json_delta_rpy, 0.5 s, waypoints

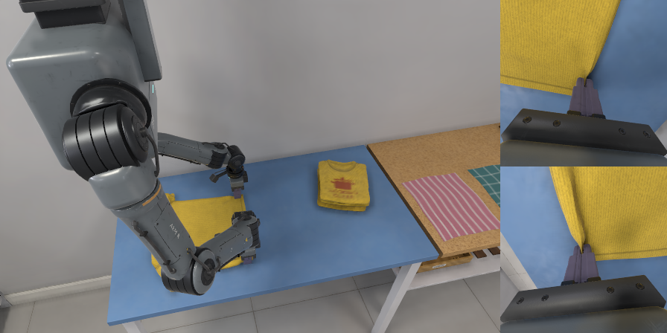R 270 -36 815, 0 1 -100, 0 100 1, 4. L 287 271 815, 0 0 -100, 0 100 0, 2. Base. Camera 189 -716 1895, 12 72 -68, 98 -19 -4

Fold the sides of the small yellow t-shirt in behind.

{"right": {"position": {"x": 31.1, "y": 0.4, "z": 10.9}, "rotation": {"roll": -0.8, "pitch": 0.3, "yaw": 0.3}, "grip": 0.00}, "left": {"position": {"x": 27.9, "y": -1.1, "z": 10.3}, "rotation": {"roll": 0.1, "pitch": 0.0, "yaw": 0.1}, "grip": 0.01}, "base": {"forward": -0.1, "left": 0.0, "turn_left": 0.0}}
